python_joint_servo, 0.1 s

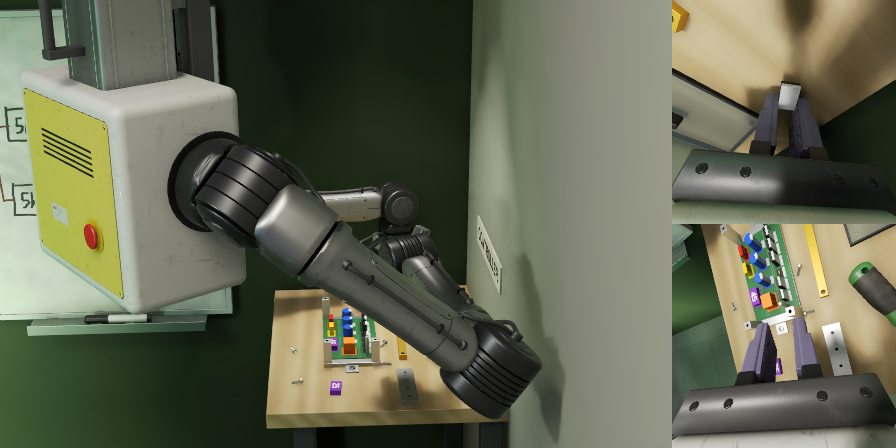R joints 43 37 -69 119 49 -55 -148, 431 -26 134, 26 62 -74, 71 -64 -29, 20. L joints 50 13 -42 49 39 -87 15, 651 205 34, 1 -1 -100, 10 100 -1, 15. Torso joints 456. Base. Camera -624 -1296 884, 56 75 -34, 80 -61 -2
right.servo_j([0.742, 0.645, -1.208, 2.072, 0.847, -0.959, -2.585])
right.gripper.move(0.020)
left.servo_j([0.877, 0.232, -0.733, 0.862, 0.682, -1.516, 0.255])
left.gripper.move(0.015)
torso.move(0.456)
base.move(0.000, 0.000, 0.000)

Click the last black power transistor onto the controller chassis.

right.servo_j([0.744, 0.560, -1.152, 1.930, 1.060, -0.931, -2.535])
left.servo_j([0.820, 0.259, -0.664, 1.020, 0.699, -1.568, 0.437])
left.gripper.move(0.009)
